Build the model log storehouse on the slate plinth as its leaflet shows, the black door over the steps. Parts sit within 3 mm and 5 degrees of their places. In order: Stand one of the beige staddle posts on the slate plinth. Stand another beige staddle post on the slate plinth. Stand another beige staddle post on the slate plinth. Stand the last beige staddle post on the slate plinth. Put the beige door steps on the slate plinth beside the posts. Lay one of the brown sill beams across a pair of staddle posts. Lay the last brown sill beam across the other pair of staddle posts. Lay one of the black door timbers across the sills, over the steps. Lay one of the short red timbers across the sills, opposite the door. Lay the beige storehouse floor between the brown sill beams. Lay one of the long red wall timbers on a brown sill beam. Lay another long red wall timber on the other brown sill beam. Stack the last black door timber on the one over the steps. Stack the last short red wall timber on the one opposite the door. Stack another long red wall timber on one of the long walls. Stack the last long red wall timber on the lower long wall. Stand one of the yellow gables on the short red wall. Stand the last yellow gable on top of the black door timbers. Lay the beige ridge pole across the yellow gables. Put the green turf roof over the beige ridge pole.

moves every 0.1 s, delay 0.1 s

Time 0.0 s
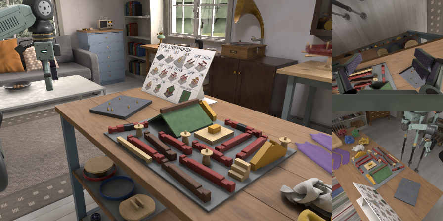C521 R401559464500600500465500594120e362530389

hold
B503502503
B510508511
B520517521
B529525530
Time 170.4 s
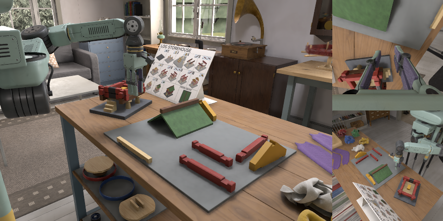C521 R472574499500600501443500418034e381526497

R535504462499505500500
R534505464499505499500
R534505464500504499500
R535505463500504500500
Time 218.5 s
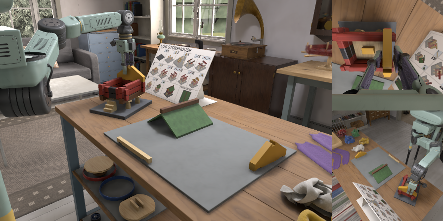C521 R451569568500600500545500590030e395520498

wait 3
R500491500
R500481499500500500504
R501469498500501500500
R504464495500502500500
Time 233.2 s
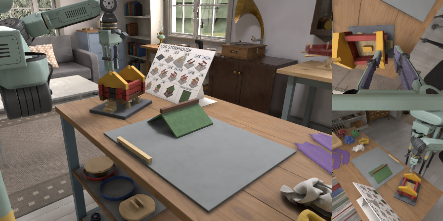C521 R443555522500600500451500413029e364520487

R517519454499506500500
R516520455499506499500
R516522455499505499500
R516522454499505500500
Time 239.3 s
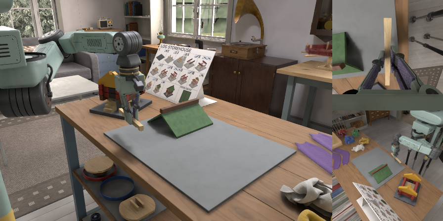C521 R470583454501600499412500453013e395530501

R488477547501514501500e468496492
R488477547501514501500e470487489
R488477546501514500500e473483487
R488477546500514500500e478486488
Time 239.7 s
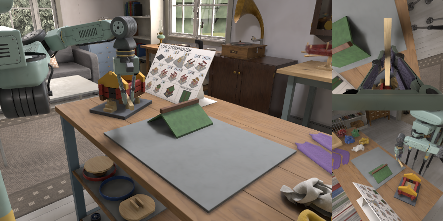C521 R464573475500600500404500472013e380530498

R488477547500514500500e482483487
R488478548501515500500e487488491
R487480547501515500500e493496496
R487483549501515500500e494491494
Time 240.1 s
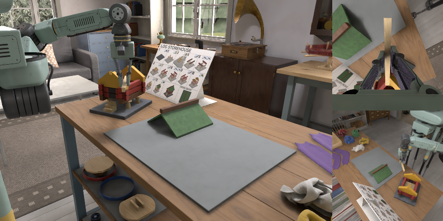C521 R459562496500600499400500495013e372525493

R487487549501514501500e497491495
R487487551501515500500e502499500
R488489550501516500500e504496500
R487490550501515500500e507489499
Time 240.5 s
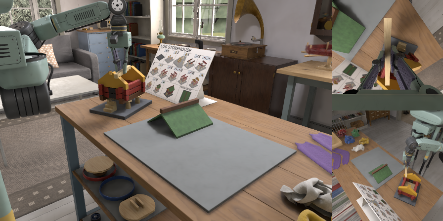C521 R453556518501600499402501517013e370523492

R488491548502514500500e509494502
R489494543502513500500e511501505
R491497537501512500500e511502505
R494500528501509501500e509502504
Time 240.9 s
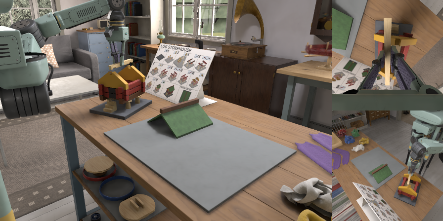C521 R447553538501600499407501537013e374521493

R496502519501506501500
R498505511501503500500
R499506505501501500500
R500504502
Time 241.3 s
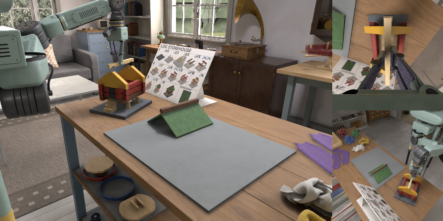C521 R445554545500600500411500545013e377522494

R501502500
hold
hold
hold
R500506499
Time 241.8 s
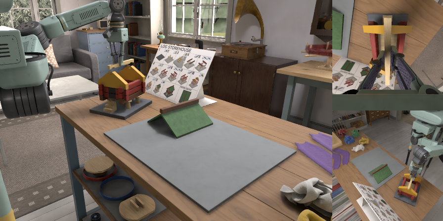C521 R445555546500600500411500545013e377523494

R501512498
R500513499
R500511500
R500510500
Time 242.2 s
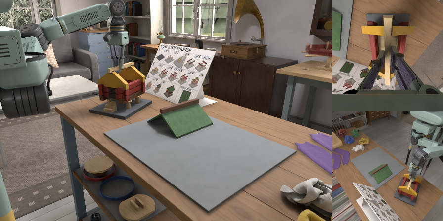C521 R445559545500600500411500545013e376525495

R500507500
R500504500
R500502500
hold
